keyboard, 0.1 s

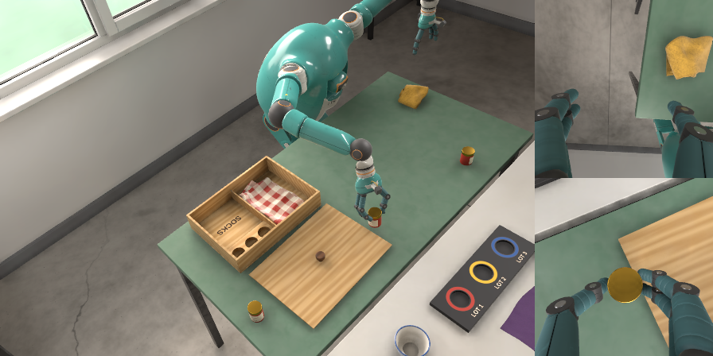R 194 1283 1009, 16 91 -38, -92 1 -39, 36, tips 0 -27 145, 12 26 146, -12 27 146. L 533 1199 1854, 0 100 -1, -72 -1 -70, 124, tips 0 71 146, 12 -70 147, -12 -70 147. Base. Camera 1368, -10 72 68, 99 13 0

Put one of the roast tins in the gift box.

R> a5 r10 x15
